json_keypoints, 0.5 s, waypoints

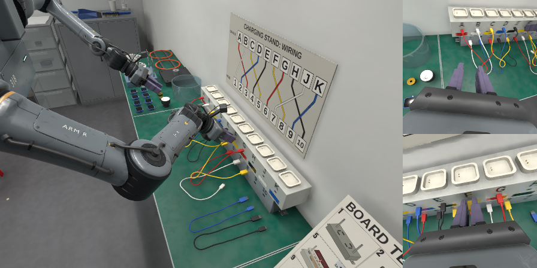R 653 -10 124, 76 1 -65, 1 -100 0, 12. L 462 352 186, 72 -25 -64, -33 -94 0, 30. Base. Camera 295 -663 713, 27 74 -61, 94 -34 1
{"right": {"points": [561.7, -11.1, 201.7, 652.9, 5.8, 124.0, 653.2, -25.8, 123.9]}, "left": {"points": [375.3, 382.4, 263.2, 453.7, 328.4, 185.9, 470.3, 375.6, 186.0]}, "base": [0.0, 0.0, 0.000]}

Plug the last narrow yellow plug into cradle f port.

{"right": {"points": [575.0, -11.4, 202.4, 666.6, -0.3, 125.0, 666.8, -20.3, 125.0]}, "left": {"points": [376.8, 382.5, 263.7, 455.2, 328.5, 186.5, 471.9, 375.7, 186.6]}}
